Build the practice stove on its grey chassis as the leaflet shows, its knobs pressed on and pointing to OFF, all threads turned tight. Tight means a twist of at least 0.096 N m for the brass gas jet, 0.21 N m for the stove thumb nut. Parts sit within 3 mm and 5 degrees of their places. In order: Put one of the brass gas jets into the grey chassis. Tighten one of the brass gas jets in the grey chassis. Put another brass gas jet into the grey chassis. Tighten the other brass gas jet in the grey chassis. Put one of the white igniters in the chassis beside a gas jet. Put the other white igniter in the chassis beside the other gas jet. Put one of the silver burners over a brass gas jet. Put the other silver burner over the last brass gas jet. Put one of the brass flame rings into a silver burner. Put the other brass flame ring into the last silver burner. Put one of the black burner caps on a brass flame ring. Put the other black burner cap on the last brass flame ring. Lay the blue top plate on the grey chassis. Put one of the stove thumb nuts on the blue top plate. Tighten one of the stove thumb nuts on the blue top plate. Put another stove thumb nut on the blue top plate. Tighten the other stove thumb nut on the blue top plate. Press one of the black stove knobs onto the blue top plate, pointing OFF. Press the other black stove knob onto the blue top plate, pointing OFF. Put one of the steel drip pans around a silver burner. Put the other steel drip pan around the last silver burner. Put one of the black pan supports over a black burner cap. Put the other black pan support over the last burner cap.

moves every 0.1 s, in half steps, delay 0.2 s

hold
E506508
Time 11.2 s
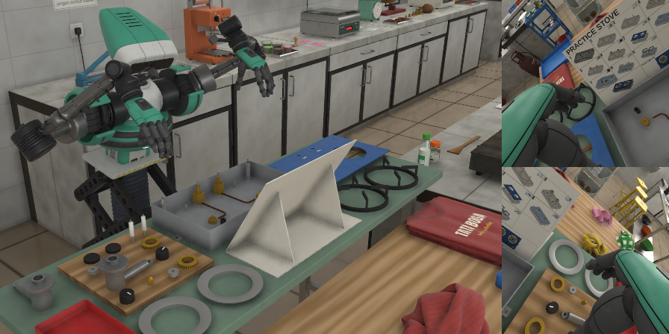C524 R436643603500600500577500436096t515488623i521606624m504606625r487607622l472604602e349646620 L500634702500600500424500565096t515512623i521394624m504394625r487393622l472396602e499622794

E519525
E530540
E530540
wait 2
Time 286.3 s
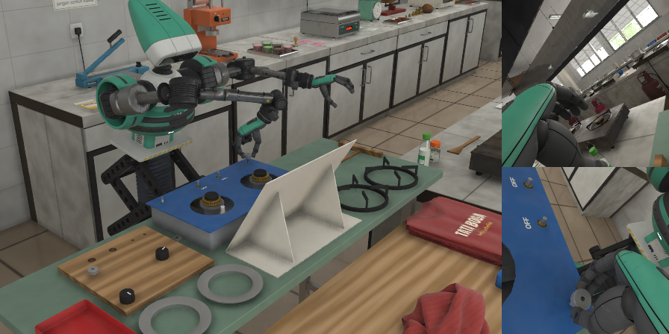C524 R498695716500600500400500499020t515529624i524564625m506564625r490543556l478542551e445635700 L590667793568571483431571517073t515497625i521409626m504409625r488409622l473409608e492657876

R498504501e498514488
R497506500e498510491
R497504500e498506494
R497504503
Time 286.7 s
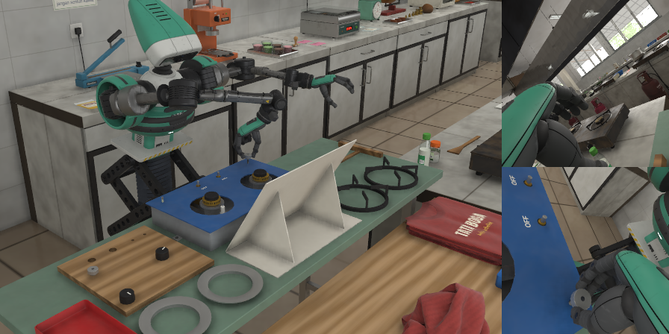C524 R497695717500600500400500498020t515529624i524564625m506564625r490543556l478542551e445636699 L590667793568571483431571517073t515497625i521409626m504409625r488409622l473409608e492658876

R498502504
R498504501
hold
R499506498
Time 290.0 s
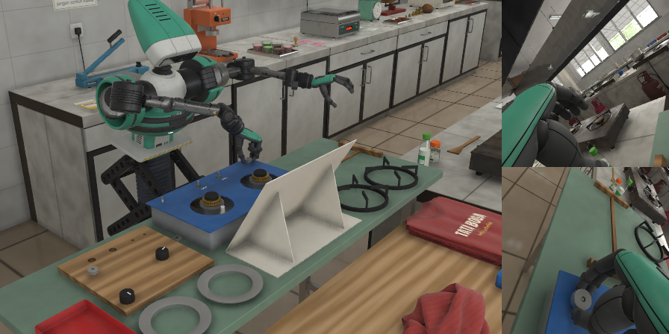C524 R497699717500600500586500551021t514528624i523564625m507564625r490543556l478542551e406628666 L590667793568571483431571517073t515497625i521409626m504409625r488409622l473409608e492658876

R498504501500564503500e519444544
R498504501498566501500t504515496e517490514
R498502501500568500500e520520496
R500504500500582500500
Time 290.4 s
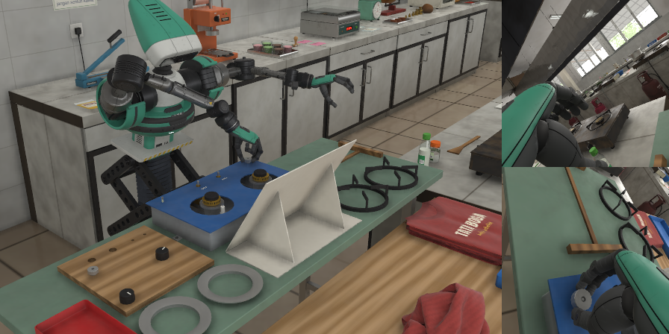C524 R497699717499600500600500508021t514528624i523564625m507564625r490543556l478542551e408612676 L590667793568571483431571517073t515497625i521409626m504409625r488409622l473409608e492658876

R500504500500598500500
R500502503498606501500
R500502503498608501500e577512551
R501504502498610501500
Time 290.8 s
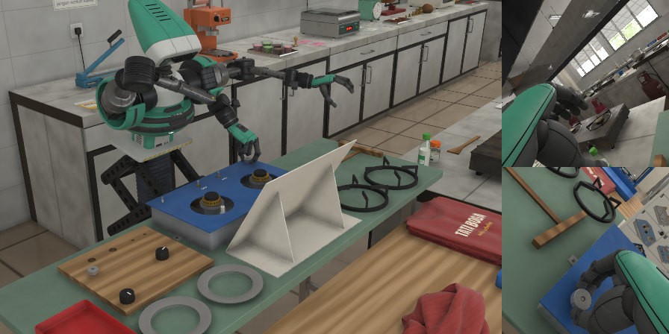C524 R497699716500600501590500457021t515528624i523564625m507564624r490543556l478542551e415613679 L590667793568571483431571517073t515497625i521409626m504409625r488409622l473409608e492658876

R501504502500610500500
R500502503501610502500e565524558
R501502502501608502500e560548541
R501504502500608503500e557588512
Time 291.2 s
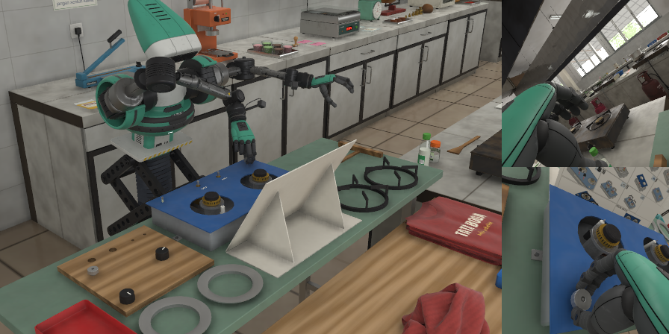C524 R497699716501600501524500403021t515528624i523564625m507564625r490543556l478542551e429617689 L590667793568571483431571517073t515497625i521409626m504409625r488409622l473409608e492657876

R500504503500606503500e550616500
R498504501501592502500e537596503
R500504500501572502500
R500504500500542500500e510512512
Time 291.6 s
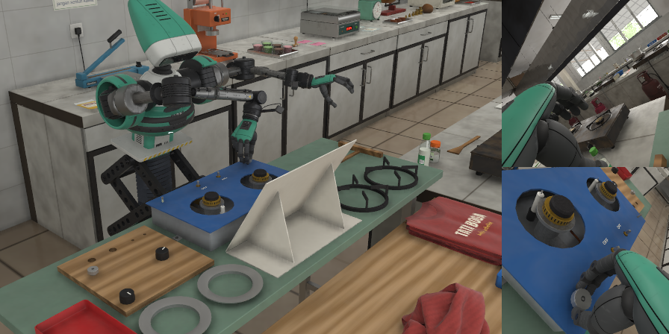C524 R497699717501600500459501409021t514529624i523564625m507564625r490543556l478542551e441632694 L590667793568571483431571517073t515497625i521409626m504409625r488409622l473409608e492657876

R498502501500516500500
hold
R500504500
Rt503512497i499492498m499496499
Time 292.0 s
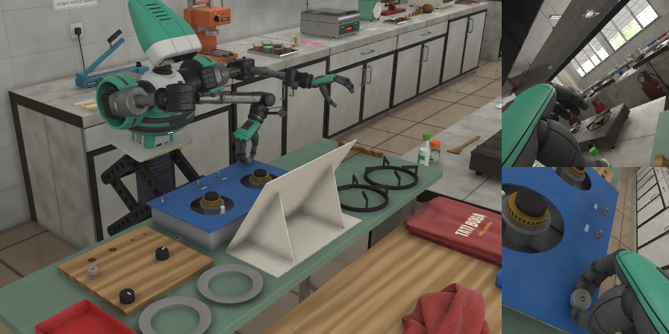C524 R497699717501600500431500428021t516529624i523564625m507564625r490543556l478542551e443637695 L590667793568571483431571517073t515497625i521409626m504409625r488409622l473409608e492657876

Rt501504499i500497499m500499500
Rt500499500i500501500m500501500
Rt500499500i500501500
Rt500498500i500502500m500502500
Rt500498500i500502500m500503500
Rt500495500i499505500m500506500r500500501l500500501
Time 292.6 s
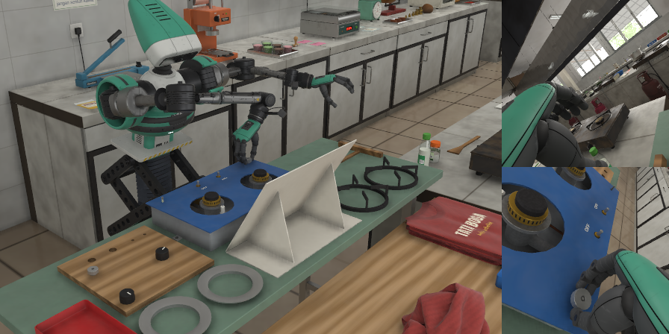C524 R497700717500600500431501428024t516527624i523566626m507565625r490543556l478542551e443638695 L590667793568571483431571517073t515497625i521409626m504409625r488409622l473409608e492657876

Rt500495500i500506500m500506500r500500503l501498503
Rt500496500r500499503l501497504
Rr500498506l501497504
Rr500499504l500499505
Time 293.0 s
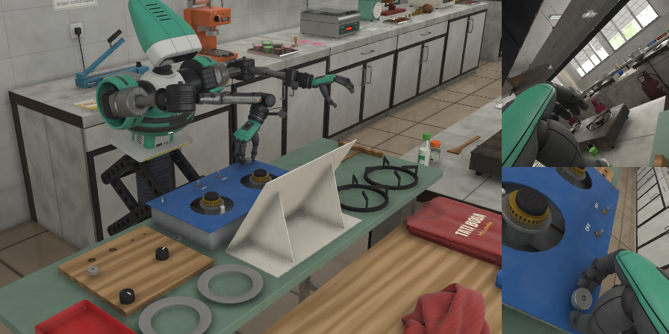C524 R497700717500600501431501428031t515523624i523570626m507570625r490543557l478542552e443638695 L590667793568571483431571517073t515497625i521409626m504409625r488409622l473409608e492657876

Rm499501500r500500504l500501503
R500500500500498500500r500500502l500501503
R500500500500478500500r500500502e496502493
R500498500500454500500e488504479
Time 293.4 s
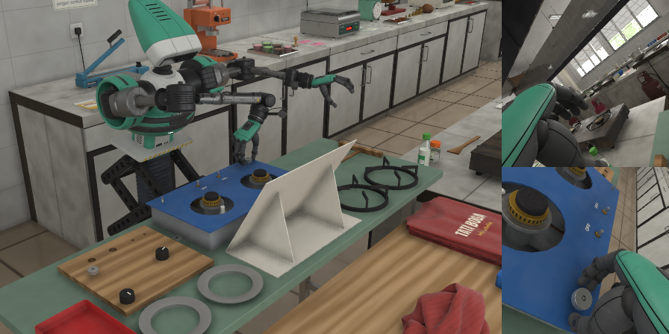C524 R497700717500600501431501428037t515521624i523573626m507573625r490541563l478538558e443638695 L590667793568571483431571517073t515497625i521409626m504409625r488409622l473409608e492657876

R500498500500426500500r500499501
R500500500499406498500r500499501
R498498501499396498500e458464457
R497498500500394500500
